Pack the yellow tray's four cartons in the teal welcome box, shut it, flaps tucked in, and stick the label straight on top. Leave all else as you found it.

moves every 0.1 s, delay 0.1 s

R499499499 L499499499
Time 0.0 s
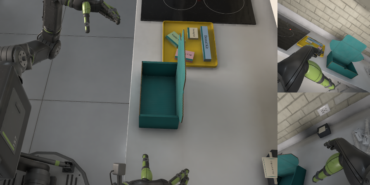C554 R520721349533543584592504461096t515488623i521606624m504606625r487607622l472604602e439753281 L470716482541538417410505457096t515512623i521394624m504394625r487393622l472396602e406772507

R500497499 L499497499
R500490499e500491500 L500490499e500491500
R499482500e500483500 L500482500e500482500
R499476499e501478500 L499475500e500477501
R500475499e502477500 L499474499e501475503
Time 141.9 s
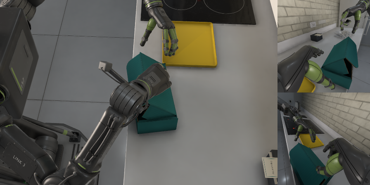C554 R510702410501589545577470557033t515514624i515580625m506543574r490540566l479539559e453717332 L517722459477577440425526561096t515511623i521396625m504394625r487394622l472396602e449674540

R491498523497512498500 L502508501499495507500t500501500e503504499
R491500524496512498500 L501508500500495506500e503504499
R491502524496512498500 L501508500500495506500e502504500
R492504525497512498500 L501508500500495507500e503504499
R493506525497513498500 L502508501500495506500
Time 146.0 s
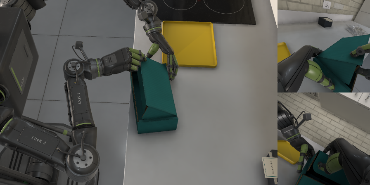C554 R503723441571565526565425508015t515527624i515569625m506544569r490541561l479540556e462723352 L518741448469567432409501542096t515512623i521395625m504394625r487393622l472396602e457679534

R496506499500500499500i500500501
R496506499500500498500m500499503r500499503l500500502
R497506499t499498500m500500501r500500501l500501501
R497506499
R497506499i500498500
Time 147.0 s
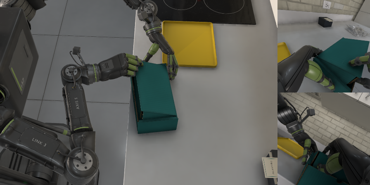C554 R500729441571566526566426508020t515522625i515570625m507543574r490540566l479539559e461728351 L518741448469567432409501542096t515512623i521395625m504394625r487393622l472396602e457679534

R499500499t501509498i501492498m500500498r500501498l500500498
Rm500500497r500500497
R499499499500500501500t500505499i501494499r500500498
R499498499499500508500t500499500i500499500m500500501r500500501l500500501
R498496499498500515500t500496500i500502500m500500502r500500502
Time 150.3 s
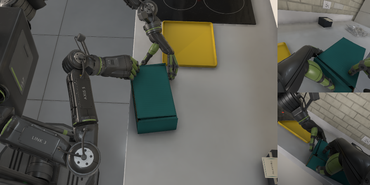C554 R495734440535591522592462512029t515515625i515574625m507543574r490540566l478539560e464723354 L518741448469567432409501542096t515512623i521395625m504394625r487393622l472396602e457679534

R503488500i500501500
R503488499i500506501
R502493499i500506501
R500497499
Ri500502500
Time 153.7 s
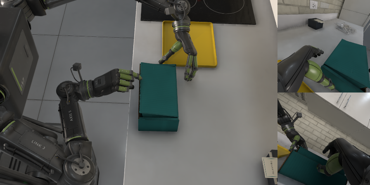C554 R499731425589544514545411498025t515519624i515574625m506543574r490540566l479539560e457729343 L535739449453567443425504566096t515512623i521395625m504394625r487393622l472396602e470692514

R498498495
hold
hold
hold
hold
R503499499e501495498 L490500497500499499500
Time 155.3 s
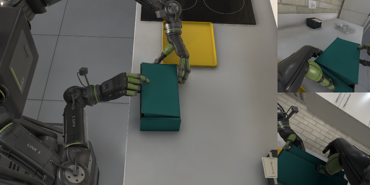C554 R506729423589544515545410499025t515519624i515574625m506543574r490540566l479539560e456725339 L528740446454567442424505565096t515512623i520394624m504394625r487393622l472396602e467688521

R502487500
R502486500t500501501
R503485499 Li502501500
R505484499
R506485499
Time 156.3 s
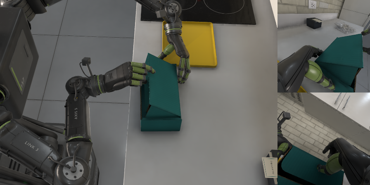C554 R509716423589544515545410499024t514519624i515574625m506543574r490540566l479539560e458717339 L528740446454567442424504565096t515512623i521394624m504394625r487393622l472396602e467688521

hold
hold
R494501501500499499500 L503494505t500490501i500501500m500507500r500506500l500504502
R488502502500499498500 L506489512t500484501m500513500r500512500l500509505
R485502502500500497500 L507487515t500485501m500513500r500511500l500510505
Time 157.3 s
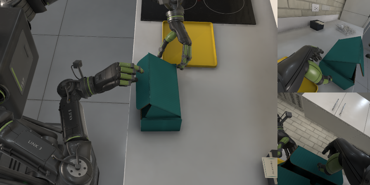C554 R500719426593535515535406499018t515524624i515570625m506544574r490540566l479539559e459724344 L529732458456568441422504563071t515491624i522395624m504415625r487416622l473416609e463683527

R484509510500500490500i499503501e500520513 L482491518503497500500t500492500i499511503m500502500
R487510512500500490500e496526513 L479493514502497500500t500491499i500510502m500502500r500499500l500498500e480492523
R490511513500500489500i500502500e494529513 L478495508502497499500t500503500i500503499r500504500l500504500e481495522
R492512513500500489500e493528512 L478497502502498499500i500507499
R494512513500500489500e495521513 L478499498502499500500i500508499r500504500l500503500
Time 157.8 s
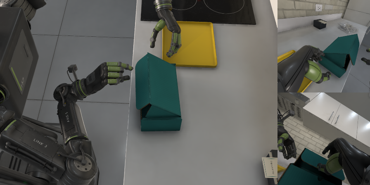C554 R493724433597516515517401500020t515522625i515571626m506543575r490540566l479539560e457737351 L519729466460571442419502558056t515484624i521407626m504419625r487415622l473414610e452678539

R496512513500500489500e494520513 L479500495501499500500i500511500
R496512514500500489500e492521513 L479500494501499500500t501489499i500503501m500503500l500501500
R496512514500500489500e495517514 L478501494501498500500t500501500i500504500m501500500
R496510512500500490500 L479501494t500503500m500499500
R497508509500500492500 L479501494502499500500
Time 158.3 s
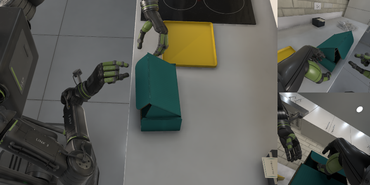C554 R491731440599496515496400500020t515522625i515571626m506543575r490540566l479539560e455746359 L508730464462572442417501556050t515484624i521417626m504420625r487418622l473416609e445675544

R498504505 L481500494502499500500
R498501501500499499500 L483500494
L490500496
L496499498
L499499499500499500500
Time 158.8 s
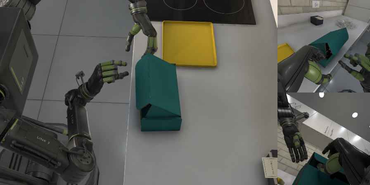C554 R490732443598491516491400500020t515522625i515571626m506543575r490540566l479539560e454747361 L500731462462573443417500555054t515488624i521419625m504419625r487418622l473416609e442673546

hold
hold
R504501498500499499500 L499500496
R509502498500498498500 L500502493
R512500497500498497500 L500504491
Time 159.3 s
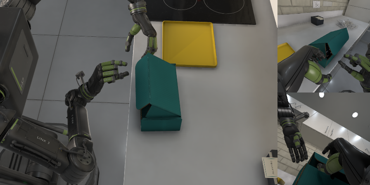C554 R492733443598490517490401500020t515522625i515571626m506543575r490540566l479539560e455747360 L500731461463573443416500555054t515488624i521419625m504419625r487418622l473416609e442672545

R513498497500499497500 L500505492
R512495498500500498500 L500505495
R510493499500500498500 L499504497
R507490500500500498500 L499504498
R505489500501500498500e505492501 L498504498
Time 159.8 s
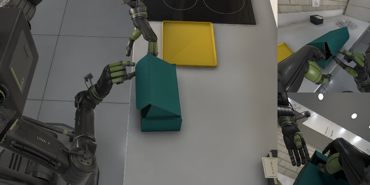C554 R499731442597485518485401500020t515522625i515571626m506543575r490540566l479539560e456744359 L501734458463573442416500554053t515488624i521419625m504419625r487418622l473416609e444674544

R504487499 L498505499
R504486499500500499500 L498505499501501500500
R504484499 L498505499i499499500
R504482499500502500500
R504481500502510500500
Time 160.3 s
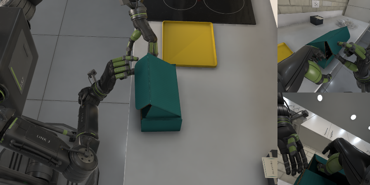C554 R501723442597484518483401500021t515522625i515571626m506543575r490540566l479539560e458740359 L501734458464573442416502555053t515488624i522420625m504419625r487418622l473416609e445674545

R503483502503516500500t501506500i500494500 Li498498500
R501490501502512500500
R500496499501505500500t500506500i500494500 Li497498501
Rt500499500i500494500
Ri500494500
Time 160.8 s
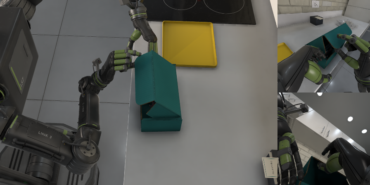C554 R503718442599484501484401500012t515527625i515565626m506543575r490540566l479539560e459742366 L501734458464573442416502555054t515488624i522419625m504419625r487418622l473416609e445674545

Rt500498500i501494500 Li497498500
Ri501494500
Ri501494500 Li497497500
Ri501494500
Rt500503499i500495499
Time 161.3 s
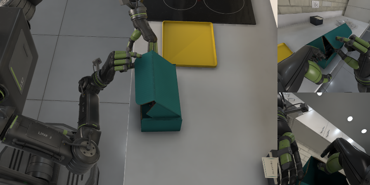C554 R503718442599484501484401500010t515525625i516556626m506543575r490540566l479539560e459742366 L501734458464573442416502555054t515488624i521419625m504419625r487418622l473416609e444675545

Rt500512498i501491497m500500499r500500499l500500499 Li497497500
Rt500506500i500498500
Rt500504499i500498499
Rt501512496i502488495m500500498r500501498l501500498
Rt503523491i505477488m500500497r500500497l501500497
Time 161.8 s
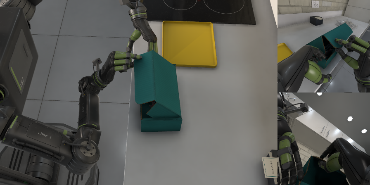C554 R503718442599484501484401500000t515532624i517549624m506543574r490540565l478539559e459742366 L501734458464573442416502555054t515488624i521419625m504419625r487418622l473416609e444675545

Rt503526489i505475485m500500497r500500497
Rt503527489i505476486m500500497r500500497l501500497
Ri505475486m500500497r500500497 Lm501500501
Rm500500497r500500497l500500498 Li496496500
Rm500500497r500500497l500500498
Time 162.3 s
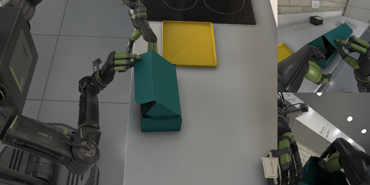C554 R502718442599483501483401500000t515534623i518546624m506544569r491540560l479539555e459742366 L501734458464573442416502555053t515488624i521419625m504419625r487418622l473416609e444675545

Lm501499500
Rt503527488m500500497r499501498l500501498
hold
Li497497500
Rm500501498r500501499l500501499 Lm500498500
hold
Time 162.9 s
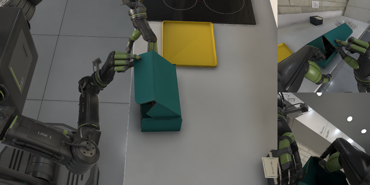C554 R502718442599483501483401500000t515534623i518546624m507544563r490541557l478541551e459742366 L501734458464573442416502555053t515488624i521419625m504420625r487418622l473416609e444675545

R501500499
Ri505474485r500502499l500501499 Lm500497500
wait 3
R508489499500500502500
R515479499500500504500
R520475499500500506500
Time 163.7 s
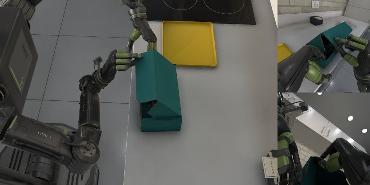C554 R506714442599486501486401500000t515534623i518546624m507545563r490543556l478542550e460740365 L501734458464573442416502555054t515488624i521418625m504419625r487418622l473416609e444675545

R522477499500500507500
R524480499500500508500
R526482499500500509500 Li497498501
R527484499499500509500e507484501
R528485499499500510500e507483502
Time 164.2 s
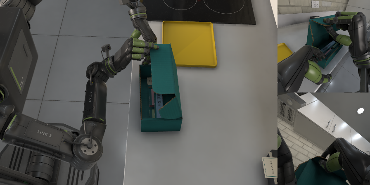C554 R519704442600501501501400500000t515535623i518547624m507545563r490543556l478542550e463733365 L501734458464573442416502555054t515488624i521419626m504418625r487418622l473416609e444675545

R529488499500500511500e506486503 Lm500498501
R530491499500500512500e505488504
R531493499500500512500e505488505
R530495498500500512500t503525489e505487505 Li498497499
R528497498500500511500
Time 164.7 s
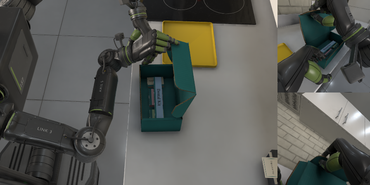C554 R535700443597524501524403500000t516535623i518547624m507545563r490543556l478542550e466726368 L501734458464573442416502555054t515488624i521419626m504418626r487418622l473416609e444675545

R525499498500500510500
R522500499500500508500
R517500499499500506500 Li497499500
R501499499499500501500
R484497498500500496500e499501495 Li497500500
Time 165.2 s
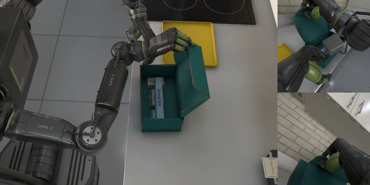C554 R544701442593537500537407500000t515535623i518547624m507545563r490543556l478542550e467723370 L501734458464573442416502555055t515488624i521417625m504418626r487418622l473416609e444675545

R475497498501499493500 Li497501500m501500500
R472499498500500492500
R472502498500500491500
R473504499500500491500 Li497502500
R476505499500500491500e497508496 Lm500500499
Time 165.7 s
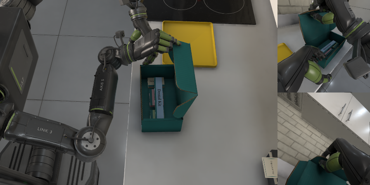C554 R531701442597523501523403500000t515535623i518547624m507545563r490543556l478542550e465728367 L501734458464573442416502555055t515488624i521417625m504418626r487418622l473416609e444675545

R479505499500500493500e497507497
R488503499500500496500e498504498 Li497503501
hold
R499500499 Lm500500501
hold
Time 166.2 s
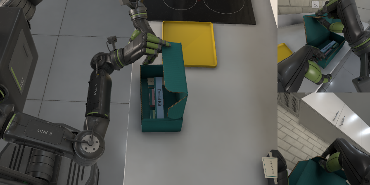C554 R525702442599516501516401500000t515535623i518547624m507545563r490543556l478542550e465729366 L501734458464573442416502555055t515488624i521418626m504418625r487418622l473416609e445674545

Rt503519493i504479489 Li497503500m500501500
Rt501507498i501493497
Rt500499500i500501500
Rt500497500i500503501
Rt500495500i500504501 Li498504499
Rt500486501i498518500m500499505r500498504l500498504
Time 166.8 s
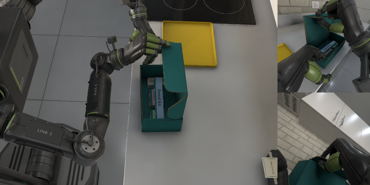C554 R525702442599517501517401500000t515532623i517550625m507545563r490543556l478542550e465729366 L501734458464573442416502555054t515488624i521418626m504419625r487418622l473416609e444675545

Rt500490501i498518500m500498507r500499503l500499503
Rt500497501i498513500m500499505r500498506l501498505
Rt500504500m500500502r500499504l501499502
Rm500500502r500500504l500500502
R497499499r500500502l500500502
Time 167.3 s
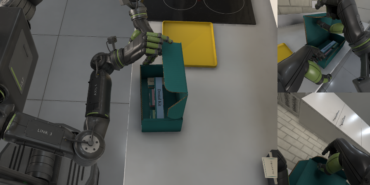C554 R525702442599517501517401500015t515525624i515567626m507543569r490541562l478540556e465729366 L501734458464573442416502555054t515488624i521418625m504419625r487418622l473416609e444674545

R487500499m500500502r500500502
R477503498499499501500m500500502r500500502l500500502
R474507495496497506500m500500502r500500502e497502488
R476511491492494511500m500500502l501500502e496498479
R481513489490492515500r500499501e495495474
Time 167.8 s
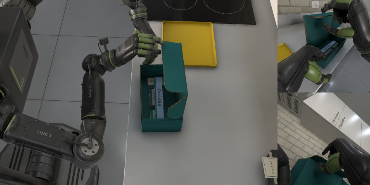C554 R516705441597523503523403505014t515527624i515568626m507543572r490541566l478540558e463731361 L501734458464573442416502555054t515488624i521418625m504419625r487418622l473416609e444675545

R486514489489491517500m499501502e495490473 Li498505500
R488514489488490518500e495486473
R489515490487490518500m500501501e495484474
R491515490487490517500e495481475 Li498505501
R494514491487489517500
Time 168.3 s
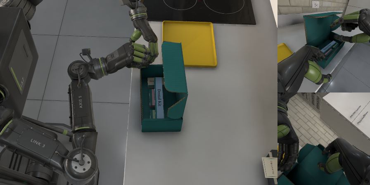C554 R509715436584554510549419532014t515527624i515568626m506543574r490540566l479540559e460723346 L501734458464573442416502555054t515488624i521418625m504419625r487418622l473416609e444675545

R496513492487488516500
R499513493487487515500
R502513494487487515500
R504512495487486515500 Li498505499
R506511496487486514500
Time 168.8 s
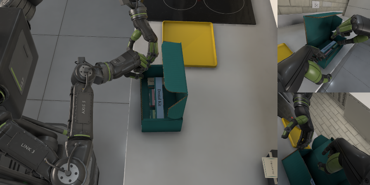C554 R507724432562578510558446562014t515527624i515568626m507544574r490540566l479540559e457711336 L502734458464573442416502555054t515488624i521419626m504419625r487418622l473416609e444675545

R508511496487485513500
R508511497487485513500
R508511497487485512500
R507510498488486511500
R506508498490489509500
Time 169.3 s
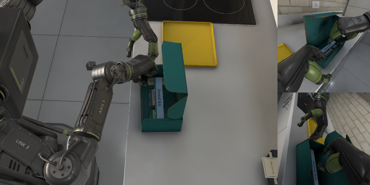C554 R511730430539592503546477586014t515527624i515568626m507544574r490540566l479540559e458700338 L502734458464573442416502554054t515488624i521419625m504419625r487418622l473416609e444675545

R503504499495494505500 Lm499499501
R500501499498498502500 Li497504500
hold
Lm500499500
hold
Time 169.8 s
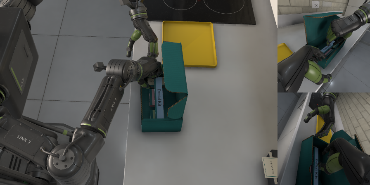C554 R512732430532595499541487590014t515527624i515568626m507544574r490540566l479540559e459699339 L501734458464573442416502555054t515488624i521418625m503418626r487418622l473416609e444675545

hold
R499499500
R498499500 Lm501500500
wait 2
Li498505499
hold
R501505502499497504500
R504515506497493512500 Li498505500m501499500
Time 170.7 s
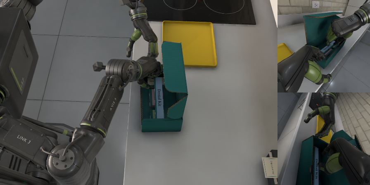C554 R512732430532595499540487591014t515527624i515568626m507544574r490540566l479540559e460699340 L502734458464573442416502555054t515488624i521419625m504419625r487418622l473416609e444675545

R504522509495492516500
R503522509495493515500
R500521508496495513500 Lm500498500
R498519507497497510500
R497513505498498506500e505504512
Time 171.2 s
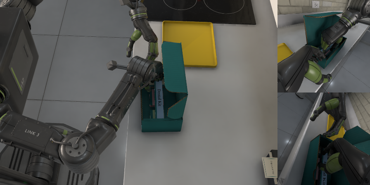C554 R513744435506600494530504595014t515527624i515568626m507544574r490540566l479540559e465704352 L502734458464573442416502555054t515488624i521418625m504419625r487418622l473416609e444675545

R498505502e502500505
Re500499500
R499499499 Li497506500
hold
R499500499
R499502499 Li497506500
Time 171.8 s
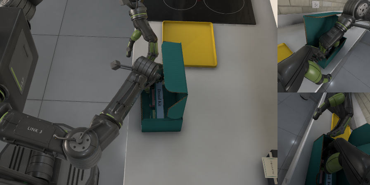C554 R512747436503600493529506596014t515527624i515568626m507544574r490540566l479540559e466704353 L501734458464573442416502555054t515488624i521418625m504419625r487418622l473416609e444674545

R500503499
R500503499
R499503499
R499499499 L499499499500500500500
hold
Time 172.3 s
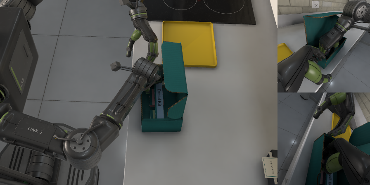C554 R512748436503600493529505596014t515527624i515567625m507544574r490540566l479540559e466705353 L501734458464573442416502555054t515488624i521419626m504419625r487418622l473416609e444675545

hold
Li500499500
Li500498500
Li501497500
Li501497500m499499501
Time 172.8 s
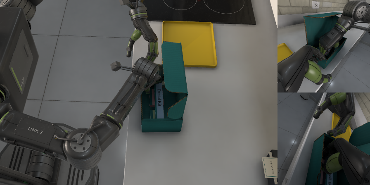C554 R513748436503600493529506596014t515527624i515567626m507544574r490540566l479540559e466704353 L501734458464573442416502555053t515488624i519422625m504418625r487418622l473416609e444675545

R499499498 Li501497500
R499500496 Li502496500m500501500
R499500495
R499500494 Li502497500
R499500494
R499500494i500499499 Li500499500
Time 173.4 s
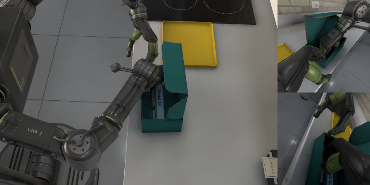C554 R513748434503600493529505596014t515527624i515568626m507544574r490540566l479540559e465705351 L501734458464573442416502555055t515488624i522418625m504418625r487418622l473416609e444674545

R499497496 Li499501500
R499493497
R499490493499499500500
R500490486498497499500i500501501
R501492473497495498500
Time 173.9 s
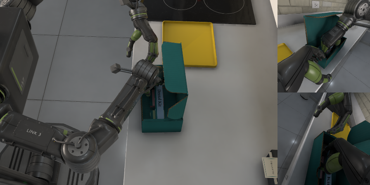C554 R512745431503600492528507596014t515527624i515567625m507544574r490540566l479540559e464703349 L502734458464573442416502555055t515488624i521418625m504418625r487418622l473416609e444674545

R501495460495493497500 L499499499i500501500
R501497455494492497500
R501498457494491498500e490496481 Le501500499
R501501466495493498500
R500502476497496499500
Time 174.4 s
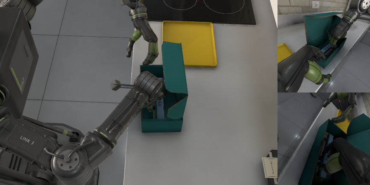C554 R514744410510598484515515598014t515527624i515568626m507544574r490540566l479540559e459702338 L502734458464573442416502555054t515488624i521419625m504418625r487418622l473416609e444674545

R500501488
R500499496499499500500
hold
hold
R498502499 L499499499
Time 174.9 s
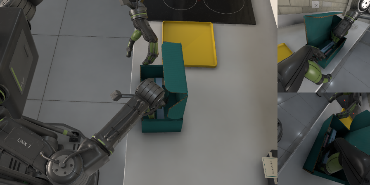C554 R514744405511598482512517598014t515527624i515568626m507544574r490540566l479540559e458703337 L502734458464573442416502555054t515488624i521419625m504418625r487418622l473416609e444674545

R498505499 L499499497
R499506499 L499500497
R499505499 L499501499
R499503499 L499502500
R499503499 L498503499i499499500
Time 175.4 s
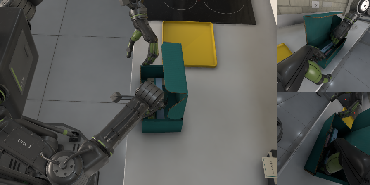C554 R514747405511598482512517598014t515527624i515567626m507544574r490540566l479540559e458704337 L502734458464573441416502554054t515488624i522419625m504419625r487418622l473416609e445675545

L498503499
hold
L499503499
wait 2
R499503500 Li498500501
R499503502
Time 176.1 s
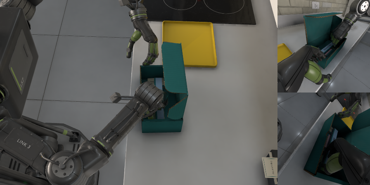C554 R514747405511598482512516598014t515527624i515567625m507544574r490540566l479540559e458704337 L502734458465573441416503554054t515488624i522419625m504419625r487418622l473416609e445675545

R499502504
R498502505 Li498499500
R498502505500500500500i499504500
R499502505i499505501
Ri499506501 Li498498500
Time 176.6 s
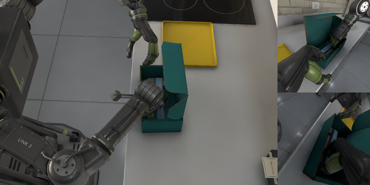C554 R514747408511598482512516598012t515527624i515564624m507544574r490540566l479540559e459704338 L502734458465573441416504554054t515488624i521420626m504419625r487418622l473416609e445675545

R499501501i499507501
Ri499508501 Li497498500
hold
Ri499506502
hold
